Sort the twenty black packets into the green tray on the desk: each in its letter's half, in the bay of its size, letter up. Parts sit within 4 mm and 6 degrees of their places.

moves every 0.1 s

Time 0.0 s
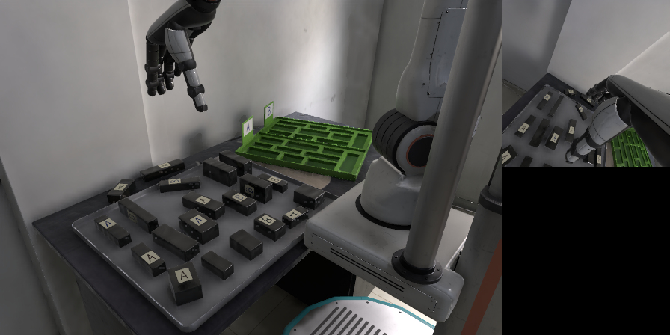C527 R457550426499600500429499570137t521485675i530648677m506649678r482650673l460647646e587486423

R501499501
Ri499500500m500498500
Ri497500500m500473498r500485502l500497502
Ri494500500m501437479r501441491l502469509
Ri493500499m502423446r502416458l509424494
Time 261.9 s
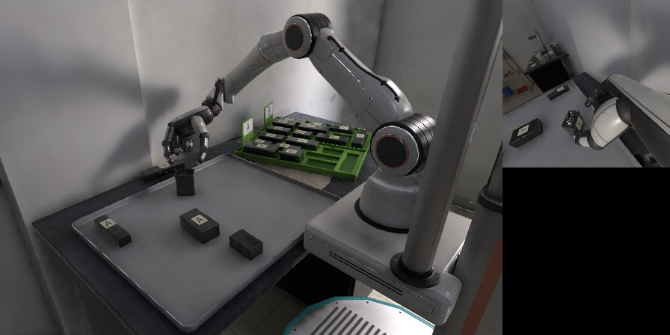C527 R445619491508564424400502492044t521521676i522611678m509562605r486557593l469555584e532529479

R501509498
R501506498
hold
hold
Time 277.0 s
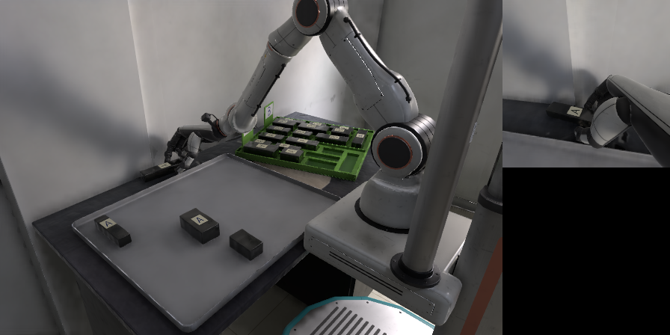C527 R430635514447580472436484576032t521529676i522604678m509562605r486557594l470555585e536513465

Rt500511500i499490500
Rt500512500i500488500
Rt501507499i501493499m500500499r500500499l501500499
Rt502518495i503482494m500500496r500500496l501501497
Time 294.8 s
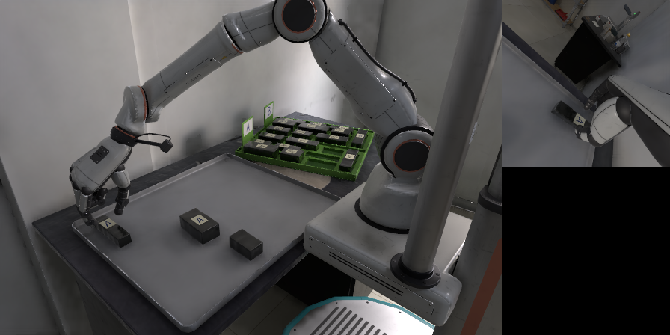C527 R405626427487598512434501425026t521533676i521600678m509562605r486557594l470556585e521512433

hold
R503500502t500499500i500501500
R504502503499500501500
R503507502
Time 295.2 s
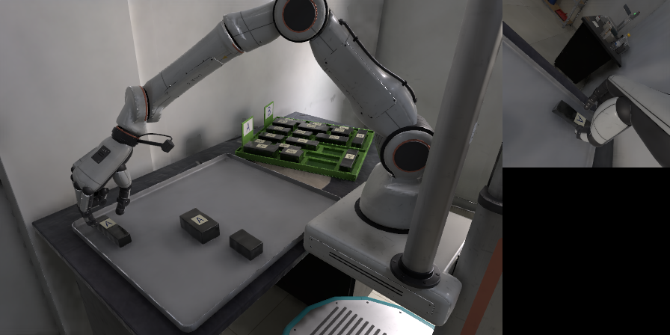C527 R406627428486598512434500425027t521533676i521600678m509562605r486557594l470556585e522512433

R502512501
R501514500
R501512500
R501506500
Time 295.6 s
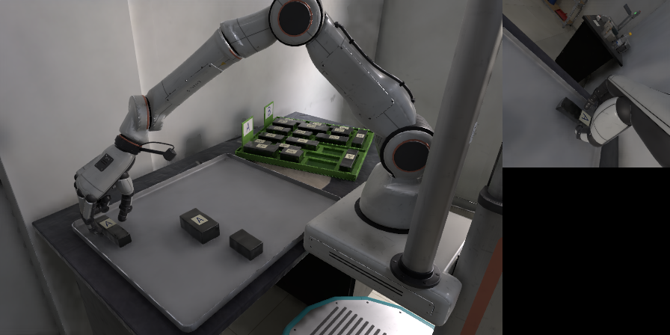C527 R406632428486598512434500425028t521533676i521601678m509562605r486557594l470556585e520514433

hold
hold
Rt500502500i500498500
Rt500508500i500492500
Rt500511500i500489500
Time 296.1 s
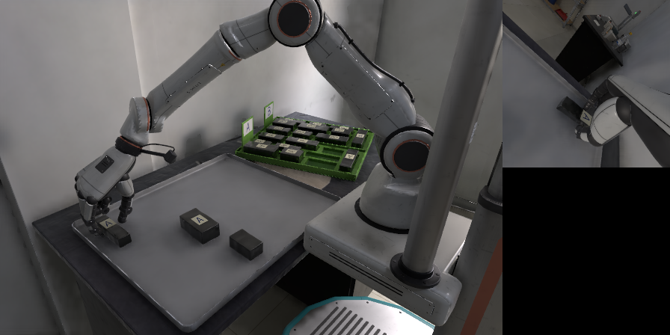C527 R406633428486598512434500425024t521535676i522598678m509562605r486557594l470556585e519514434

Rt500500501i500499500
Rt501509498i501491498m500500498r500500498l500500498
Rt502522493i503479493m500500496r500500496l500500496
Rt503537487i505465487m500500495r500500496l501500496
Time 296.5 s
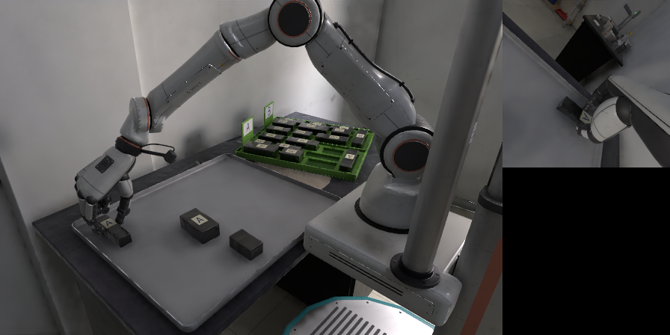C527 R406633428486598512434500425014t522542676i522592677m509562603r486557592l470556583e519514434

Rt504536487i506465486m500500495r500500496l501501496
Rt503535488m500500496r500500496l501501496
R501494500m500500496r500500496
R502488500m500500496r500501496l500501497
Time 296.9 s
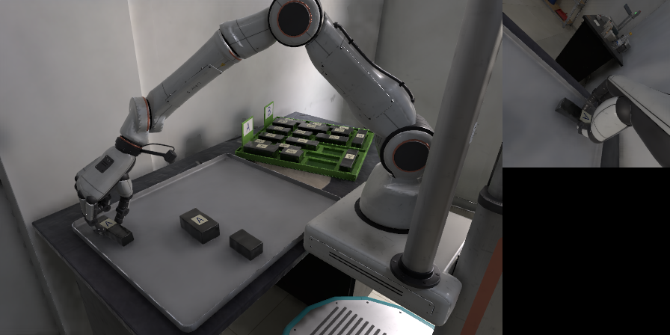C527 R406632428486598512434500425013t520543676i525591678m509562597r486557586l470557578e520514433

R504480503500502500500t505534487m500500496r500501496l500501497
R509476509500504499500t506534487i502465486m500500496r499501496l500501497
R520479520500510496500m500500496r499501497l500501497
R532485532499517494500
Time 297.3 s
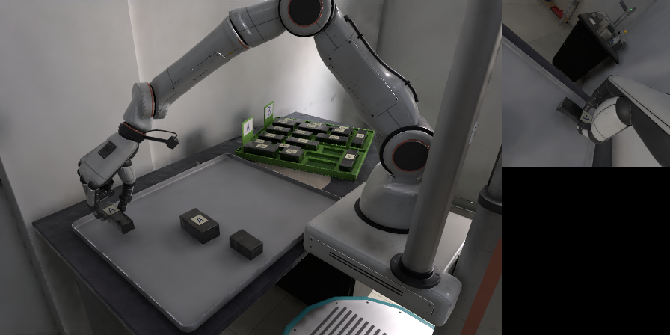C527 R410624432489599513429501430013t521543676i521591677m509562592r486558582l470558574e526509434

R541491541499522494500t506534487m500501497r500502498l500501498
R546495545500525493500
R549497544500526493500
R550497544500527493500t504534487m500501499r499502499
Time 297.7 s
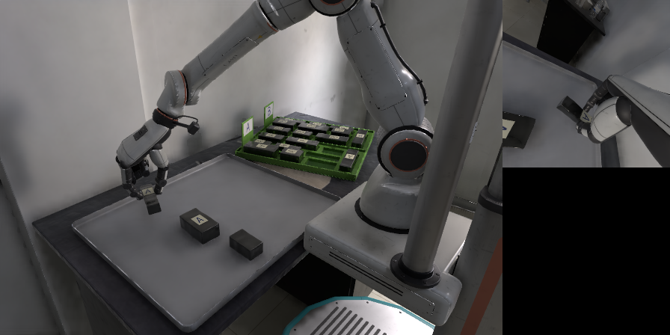C527 R430622450502599512409506460013t523543676i521591677m509563589r486560580l469559572e540500435

R551496544501527493500
R550496543501527493500
R552497542501528494500
R553497542502528494500
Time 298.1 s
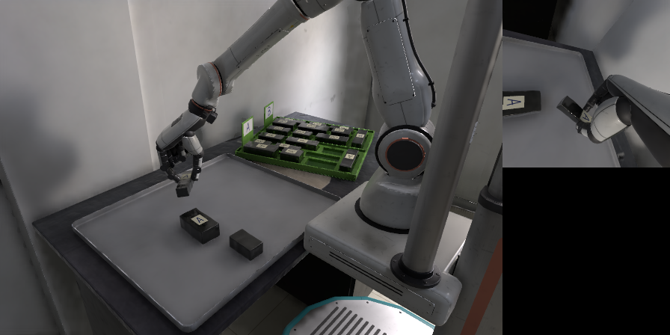C527 R452621469513599506401514500014t523543676i521591677m509564589r485561579l469559572e553494435

R554497541503528494500
R555497541503529494500
R555497540503529495500
R554497539504529495500
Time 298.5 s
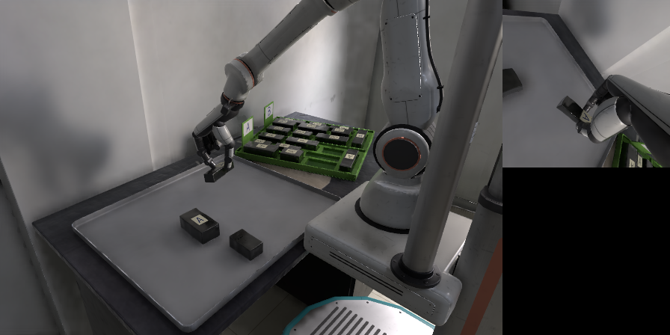C527 R475619486520598500411519541014t523543676i521591677m509564589r485561579l469559572e565490432

R554497537504529495500
R555496536504529495500
R555496534505528496500
R556496534505529496500t502534487
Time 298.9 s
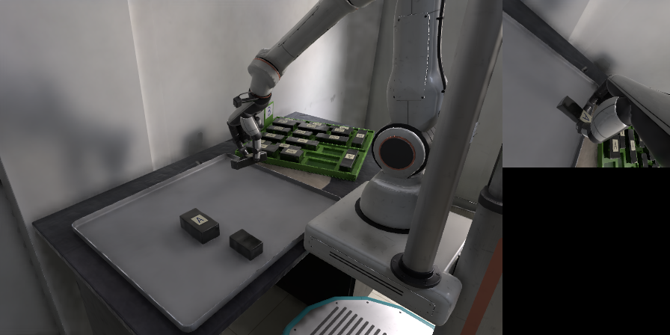C527 R498618501522597493438519576014t523543676i521591677m509564589r485561579l469559572e573489429

R556497533506529497500
R557497534506529497500
R557497532506528497500
R558496531507528498500
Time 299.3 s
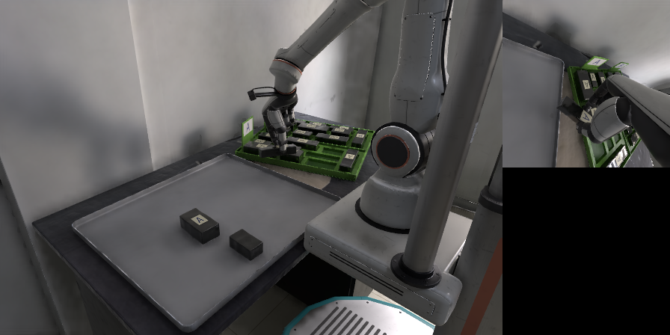C527 R522617515519598490476515596014t522543676i521591677m509564589r485561579l469559572e577488427

R559496529507529498500
R560496529507529498500
R558497528508528498500
R557499526508527499500
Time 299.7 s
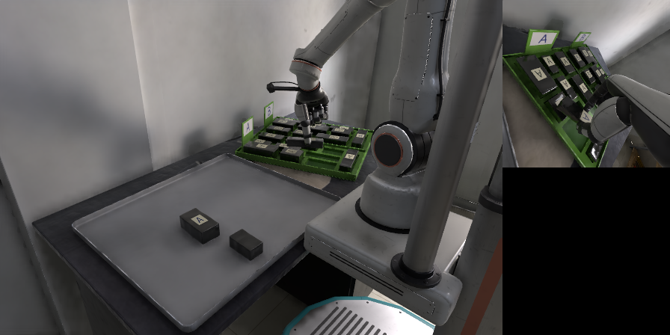C527 R547616527514599491518506598014t522543676i521591677m509564589r485561579l469559572e578488427

R546506521507522499500
R533514515506516498500
R518523508504509498500
R507527503
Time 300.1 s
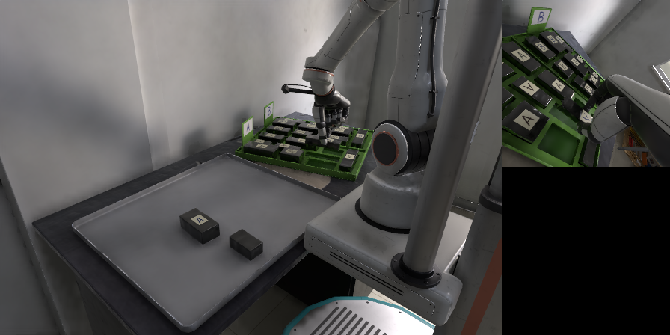C527 R562621534511599495542500591014t522543676i521591677m509564589r485561579l469559572e576489434

R501523500
R500515500
R500507499
R500502499
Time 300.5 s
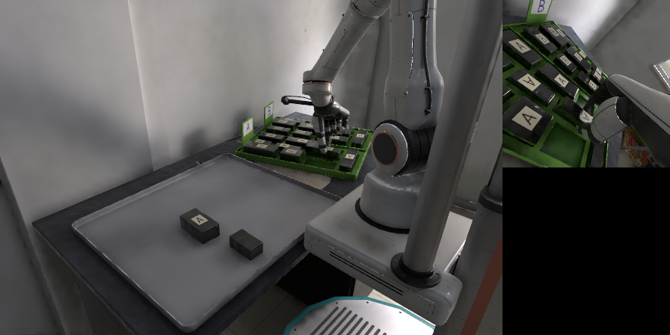C527 R562629535512599495542499591014t522543676i521591677m509564589r485561579l469559572e573490440

hold
hold
R499500500500500499500
R498501500500499498500
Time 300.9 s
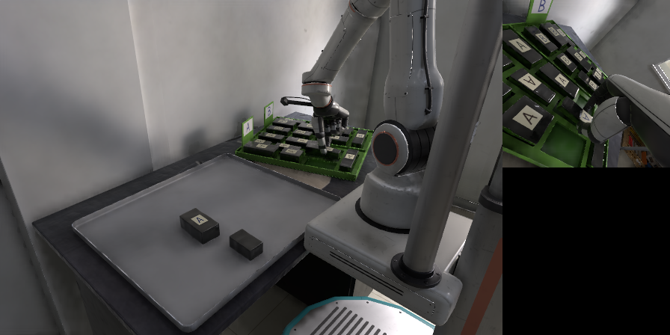C527 R562629535513599495542499591014t522543676i521591677m509564589r485561579l469559572e573490440

R498502500499499497500
R499503500
R500505500
R500505499
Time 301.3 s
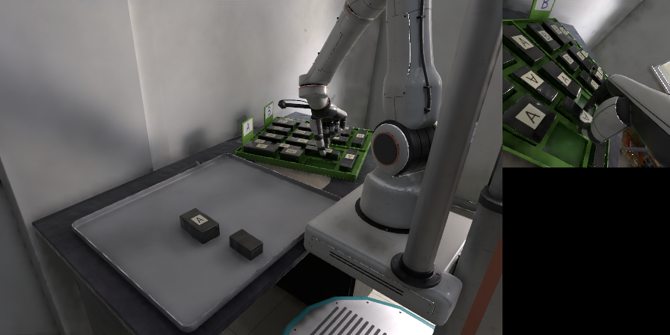C527 R562631535516599494541499591014t522543676i521591677m509564589r485561579l469559572e572491442

R500504499
R500502500
hold
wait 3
Rt502534488
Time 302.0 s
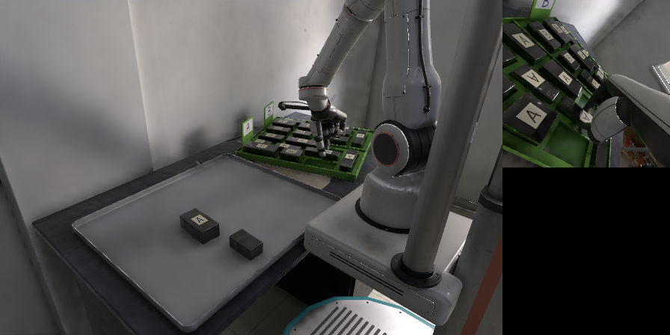C527 R561632535516599495541498591014t522543676i521591677m509564589r485561579l469559572e571491443

R500499499
hold
hold
Rt502529490i505469489
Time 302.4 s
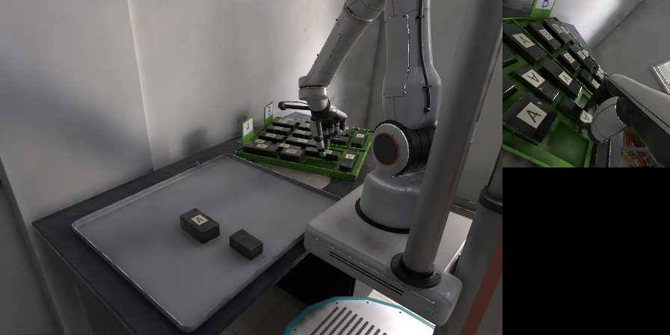C527 R561632535516599495541498591014t521543676i521591677m509564589r485561579l469559572e571491443

Rt501512497i502487497
Rt500499500i500501500
Ri500501500
Rt500499500i500502500
